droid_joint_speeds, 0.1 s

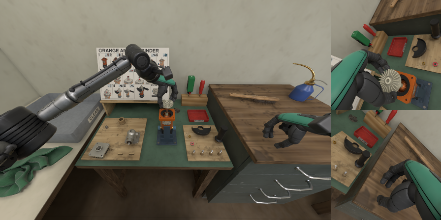R joints -24 58 49 139 66 -83 21, 378 -363 204, 0 0 -100, 100 3 0, 24, tips 15 27 125, 24 66 125, 6 66 126, -10 40 66, -22 39 59. L joints 83 28 -61 95 68 -77 16, 547 -8 238, -2 -1 -100, -70 71 1, 48, tips 15 -14 124, 24 -77 125, 6 -77 125, -10 -42 56, -22 -42 51. Torso joints 228. Base. Head 0 31. Camera 153 0 519, 77 0 -64, 0 -100 0

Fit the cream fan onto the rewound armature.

[0.00, 0.00, 0.00, 0.00, 0.00, 0.00, 0.01, 0.75, 0.000, 0.000, 0.000, 0.000, 0.000, 0.000, 0.000, 0.000, 0.000, 0.000, 0.000, 0.000, 0.000, 0.000, 0.000, -0.05, 0.02, -0.01, 0.02, -0.03, 0.04, 0.00, 0.65, 0.000, 0.000, 0.000, 0.000, 0.000, 0.000, 0.000, 0.000, 0.000, 0.000, 0.000, 0.000, 0.000, 0.000, 0.000, 0.000, 0.000, 0.000, 0.00, 0.00, 0.00]
